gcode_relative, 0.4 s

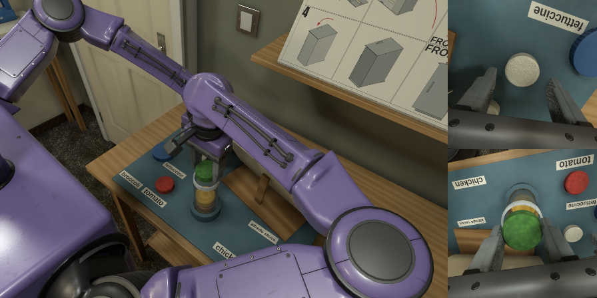R 374 -109 194, 0 0 -100, -6 100 0, 53. L 501 34 68, 1 0 -100, -15 99 0, 72. Base. Camera 75 -360 682, 56 39 -73, 63 -77 7

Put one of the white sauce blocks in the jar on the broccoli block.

T1 G91 G1 X1.1 Y0.1 Z-17.1 A0.0 B0.0 C0.0 S51.9
T2 G91 G1 X0.0 Y-1.3 Z-31.0 A0.1 B0.1 C0.1 S65.7
